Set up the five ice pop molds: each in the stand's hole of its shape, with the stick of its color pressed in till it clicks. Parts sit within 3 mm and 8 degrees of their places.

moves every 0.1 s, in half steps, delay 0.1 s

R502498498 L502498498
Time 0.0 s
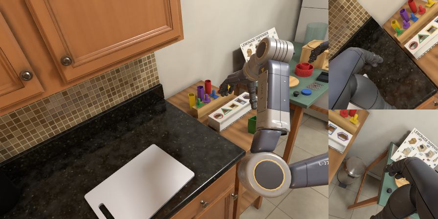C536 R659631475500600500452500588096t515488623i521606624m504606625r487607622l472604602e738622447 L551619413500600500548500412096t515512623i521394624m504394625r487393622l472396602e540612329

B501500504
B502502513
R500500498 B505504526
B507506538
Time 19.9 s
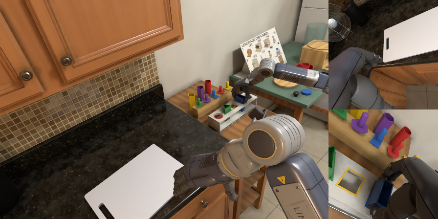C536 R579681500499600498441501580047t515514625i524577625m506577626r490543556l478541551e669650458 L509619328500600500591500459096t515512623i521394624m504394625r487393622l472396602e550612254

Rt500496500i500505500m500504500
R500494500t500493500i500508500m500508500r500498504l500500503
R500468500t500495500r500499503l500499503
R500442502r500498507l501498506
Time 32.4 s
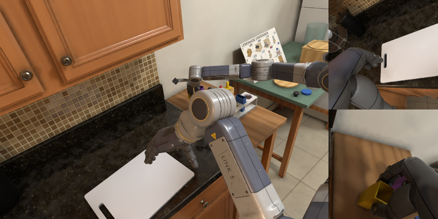C536 R515684522500600501494499600032t515520625i524566626m506567626r490540566l479539559e595631479 L491619353500600500591500458096t515512623i521394624m504394625r487393622l472396602e532612279

Rt501517496i499493497m500496497r500500497l500500497
Rt502517497i499492498l501500497
R502492498t502515497i499491498m499494498r500500497
R502468498r500500497l501501498
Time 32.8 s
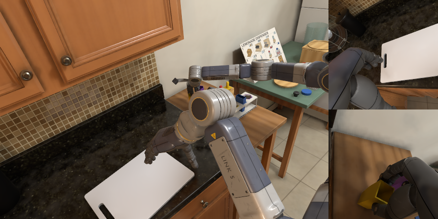C536 R515684522500600501494499600030t515522624i524566626m507567625r490540564l479539557e595631479 L491619353500600500591500458096t515512623i521394624m504394625r487393622l472396602e532612279

R504438499l500500498
R513416495500496500500r500500497l500500498e511464517
R521404486500492500500r500500497l500500498e522458523
R537406479500490500500e535464528
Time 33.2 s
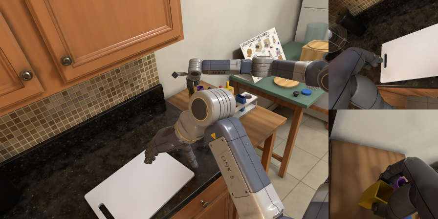C536 R516672522500600501493499600030t515522625i524566626m506567625r490540561l479540555e596626481 L491619353500600500591500458096t515512623i521394624m504394625r487393622l472396602e532612279

R551416472498486500500r500501497l500501498e549472531
R565432462498480500500
R577448455498476500500
R584466450498474500500r500501499l500501499
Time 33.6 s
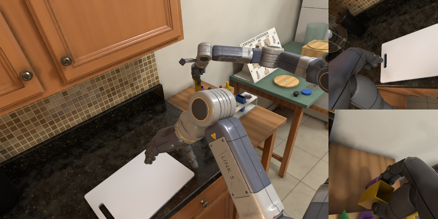C536 R528653514499600501480499598030t515522625i524566626m506567625r490541557l478541552e613620490 L491619352500600500591500458096t515512623i521394624m504394625r487393622l472396602e532612279

R589482447498472498500e588512518
R591492447498472498500e591512513
R591502445498472500500t501514497r499501499e591520505
R589510445498472500500
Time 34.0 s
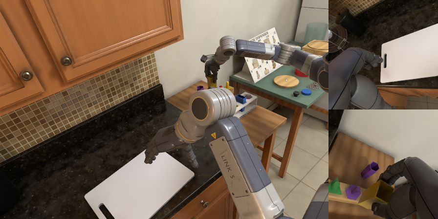C536 R544649505500600501463499593030t515522625i524566626m506567625r490541557l478542551e629622493 L491619353500600500591500458096t515512623i521394624m504394625r488393622l472396602e532612279

R586520449498474500500
R575538454498476500500
R561552462498480500500e575546473
R538556475498488500500e552536476
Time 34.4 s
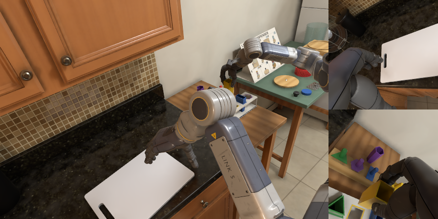C536 R562654494500600501445499584030t515522624i524566626m506567625r490542556l478542551e649631491 L491619353500600500591500458096t515512623i521394624m504394625r487393622l472396602e531612279

R515550489
R503530496
hold
hold
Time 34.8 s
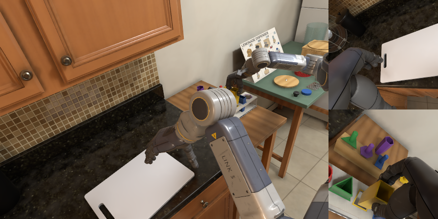C536 R567664491500600500441500581030t515522624i524566626m506567625r490542556l478542551e656638487 L491619353500600500591500458096t515512623i521394624m504394625r487393622l472396602e531612279

hold
R504514503500502502500
R503532505499504506500
R502548502
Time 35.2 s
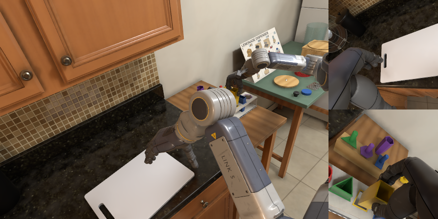C536 R567666491499600500442500581030t515522624i524566626m506567625r490542556l478542551e658640485 L491619353500600500591500458096t515512623i521394624m504394625r487393622l472396602e532612279

R502556500502502502500e512528482
R502556500e511524484
R502548498e509522486
R503528496
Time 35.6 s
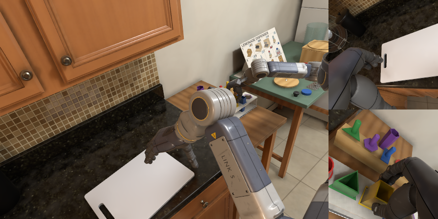C536 R567677492497600500443498582030t514522624i524566626m506567625r490542556l478542551e660645482 L491619353500600500591500458096t515512623i521394624m504394625r487393622l472396602e532612279

R502508498
hold
hold
R500504498t501507499i499495499m500497500
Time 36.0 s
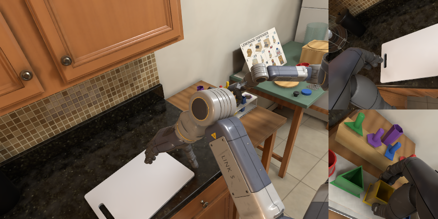C536 R567681492497600500443498582030t514522624i524566626m506567625r490542556l478542551e661647481 L491619353500600500591500458096t515512623i521394624m504394625r487393622l472396602e531612279

R502510500t501500500i500499500m500499500
R502508500t500498500i500502500m500501500
Rt500498500i500503500m500503500
Rt500497500i500504500m500505500
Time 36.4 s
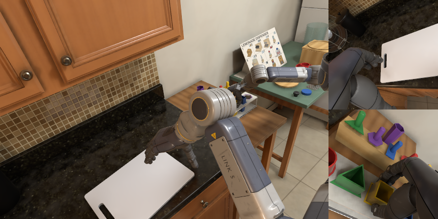C536 R567682492497600500443498582033t515519625i524567626m506568625r490542556l478542551e661648480 L491619353500600500591500458096t515512623i521394624m504394625r487393622l472396602e531612279

R502494498t500493500i500511500m500508500r500499502l500499501
R502464498t500487500i500517499m500515500r501497503l500498504
R499434504t500491500r500499506l500499503
R484426519l501499505e469456532
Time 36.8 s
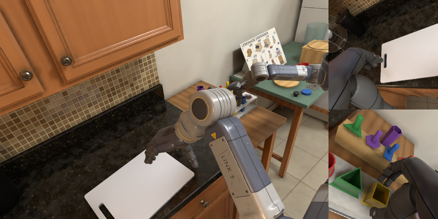C536 R567675492497600500443498582059t515509625i524583626m506582625r490540559l478540554e660645482 L491619353500600500591500458096t515512623i521394624m504394625r487393622l472396602e531612279

R467434540500502500500i499502500r500500503l501499504e454450535
R450456563500502498500r500500502l501499504e444458531
R439480579500502498500r500500502e440470524
R435498587500504500500r500500502e437480518
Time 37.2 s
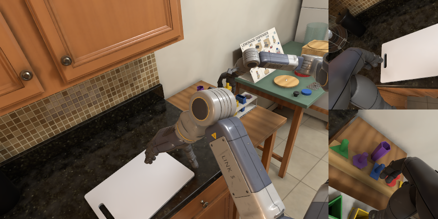C536 R558665503498600500444499583062t515508625i523586625m506585625r490540563l479539558e652637488 L491619353500600500591500458096t515512623i521394624m504394625r487393622l472396602e531612279

R435506589500504500500r500500502l500500501e434484513
R435514589500504498500r500500502e429484510
R433516588e423482506
R435518587502504500500e420484502
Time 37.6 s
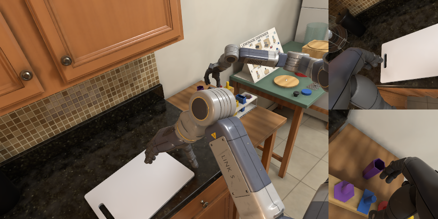C536 R543667522500600499446501584062t515508625i523585626m506585625r490540565l478539559e637633491 L491619353500600500591500458096t515512623i521394624m504394625r487393622l472396602e532612279

R438520581e419486495
R452524564504502501500
R471528543504502501500
R489520522
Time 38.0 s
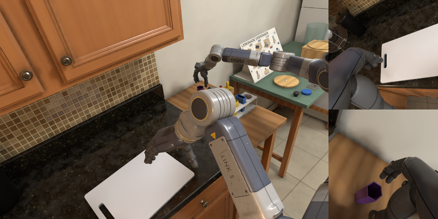C536 R531672537500600499448501585062t515508625i523585626m506585625r490540566l478539560e621629490 L491619353500600500591500458096t515512623i521394624m504394625r487393622l472396602e532612279

hold
hold
hold
R500514498t500503500i500496500m500496500
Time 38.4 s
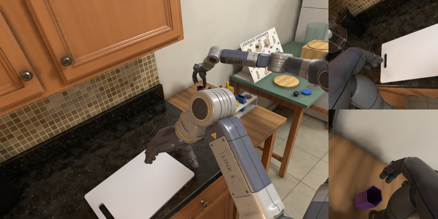C536 R530674539500600500448500585062t515508625i523585626m506585625r490540566l478539560e618630490 L491619353500600500591500458096t515512623i521394624m504394625r487393622l472396602e532612279

R500530500500500498500t500504500m500495500
R500536498i500496500m500495500
R502534498t500504500i500495500m500495500
R502528498t500504500i500495500m500495500
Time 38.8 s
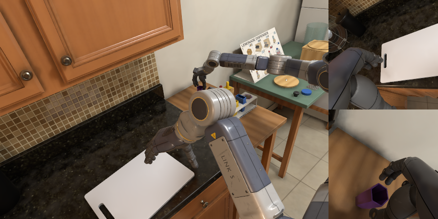C536 R529681539501600500448500585053t515512625i523581626m506579625r490540566l478539560e618633489 L491619353500600500591500458096t515512623i521394624m504394625r487393622l472396602e532612279

R502518498t500504500i500495500m500495500
R502508498t500504500i500495500m500495500
Rt500504500i500495500m500495500
Rt500504500i500495500m500495500
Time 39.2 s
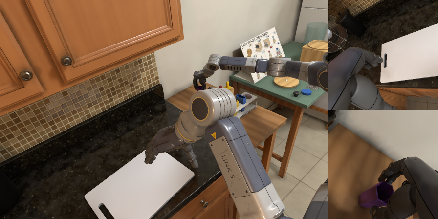C536 R530684539501600500448500585042t515516625i523574626m506573625r490540566l478539560e617635488 L491619353500600500591500458096t515512623i521394624m504394625r487393622l472396602e532612279

Rt500505500i500495500m500495500
Rt500505500i500494500m500495500
Rt500500499i500494500m500499500
Rt500504499i500498499m500498499
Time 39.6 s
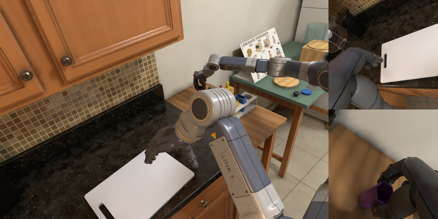C536 R530684539501600500448500585036t515518625i523570626m506569626r490540566l478539560e618635488 L491619353500600500591500458096t515512623i521394624m504394625r487393622l472396602e532612279

Rt501510498i500498499m500497498r500500498l501500499
Rt501516498i500496499m500495498r500500497l501500497
R502492498t501516498i499494499m500494498
R502466498m500493498r500500497
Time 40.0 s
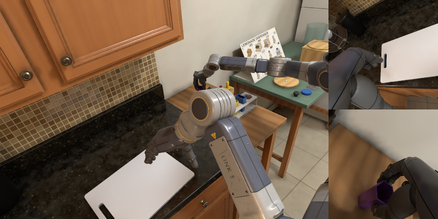C536 R530683539501600500448500585034t515520624i524570626m506570625r490540563l479539557e618635488 L491619353500600500591500458096t515512623i521394624m504394625r487393622l472396602e532612279

R505434497t501513497i499493498r500500497l501500497e502470509
R514412491e516458513
R528404485r500500497e523458515
R546410477500498500500r500501497l500500498e540468514
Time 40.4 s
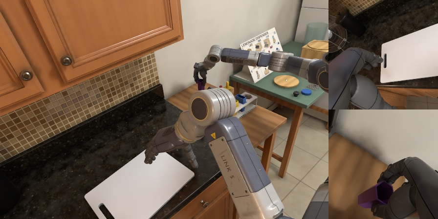C536 R532669538500600500448500585034t515520624i524569625m506569625r490540561l479539555e619629490 L491619353500600500591500458096t515512623i521394624m504394625r487393622l472396602e532612279

R562422468e557480512
R578444461500496500500e570492508
R587462455498496500500r500501498l500501498e579504502
R592480452498496500500e585512495
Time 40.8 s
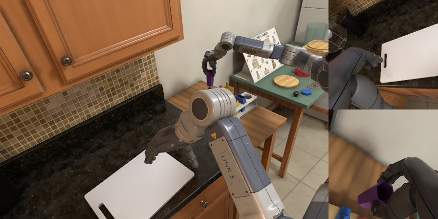C536 R546654531500600501446499584034t515520624i524569625m506569625r490541558l479539553e632625493 L491619353500600500591500458096t515512623i521394624m504394625r487393622l472396602e532612279

R594494450498496500500e588518488
R596504449498496500500r499501499l500501499e590524480
R596508451498496500500e590528472
R594508450498496500500e587530465
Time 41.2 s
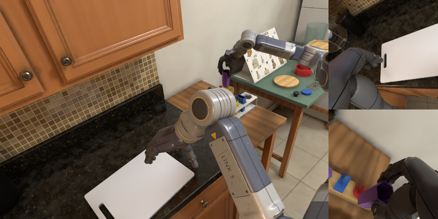C536 R566653521500600501444499583034t515520624i524569625m506569625r490542556l478541551e653628490 L491619353500600500591500458096t515512623i521394624m504394625r487393622l472396602e532612279

R592510450498494500500e587532457
R587520453e582536450
R578530459498496500500e571536445
R551540472e546536454
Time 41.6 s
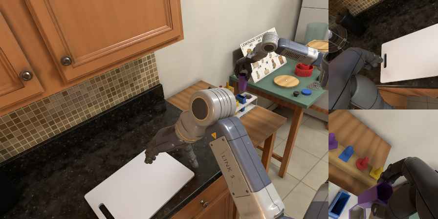C536 R586657511500600500441500581034t515520624i524569625m506569625r490542556l478541551e671635481 L491619353500600500591500458096t515512623i521394624m504394625r487393622l472396602e532612279

R523542486e523530470
R507528495
hold
hold
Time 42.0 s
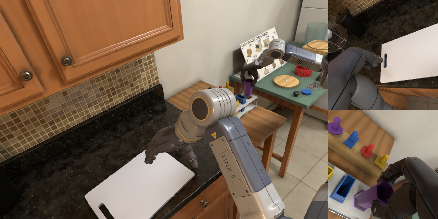C536 R590664508500600500440500580034t515520624i524569625m506569625r490542556l478541551e678642473 L491619353500600500591500458096t515512623i521394624m504394625r487393622l472396602e531612279

hold
R504514503502498500500
R503534505504496499500
R502548502
